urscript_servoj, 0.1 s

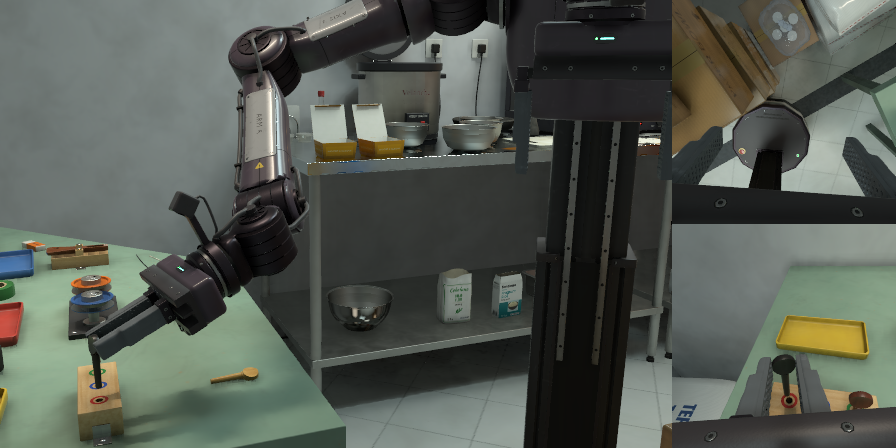R joints 32 69 -75 90 27 -54 -90, 564 -519 958, 71 -59 -39, -64 -77 1, 21. L joints 140 -11 -140 88 -28 51 -165, 493 -46 1157, 0 0 -100, 0 -100 0, 110. Torso joints 844. Camera 1141 -95 1246, -93 -27 -23, -28 96 0
servoj([0.5602, 1.2015, -1.3038, 1.5768, 0.4653, -0.9439, -1.5719]) # right
rq_move(207) # right
servoj([2.4383, -0.1951, -2.4473, 1.5274, -0.4948, 0.8839, -2.8777]) # left
rq_move(0) # left
set_torso([0.844])

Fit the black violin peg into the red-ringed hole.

servoj([0.5608, 1.2014, -1.3066, 1.5742, 0.4687, -0.9418, -1.5768]) # right
rq_move(254) # right
